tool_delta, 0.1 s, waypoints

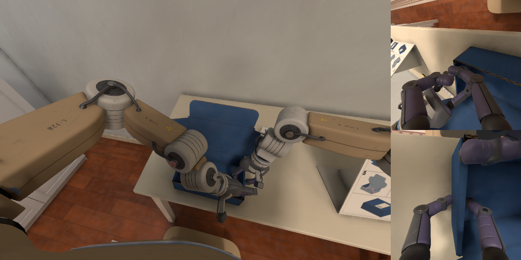R 175 557 224, -21 97 -9, -95 -18 26, 4, tips 0 -12 143, 0 8 145. L 152 504 162, 61 79 9, -78 59 21, 0, tips 0 -7 141, 0 -11 108. Base. Camera 1372, 0 75 66, 100 0 0

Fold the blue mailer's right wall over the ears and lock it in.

R499499500500500500509t500495500i500505500 L503513511497501501518t500532513i500499500 B500501500
